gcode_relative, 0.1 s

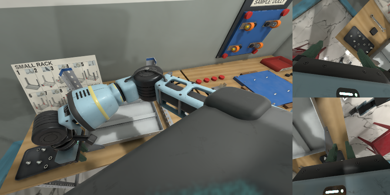R 363 113 94, -8 2 -100, -94 32 8, 26. L 407 419 241, 34 8 -94, 25 -97 1, 110. Base. Head -32 49. Camera 131 -40 576, 56 -35 -75, -53 -85 0

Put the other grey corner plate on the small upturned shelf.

M100 (base) -1.4 -4.7 0.2
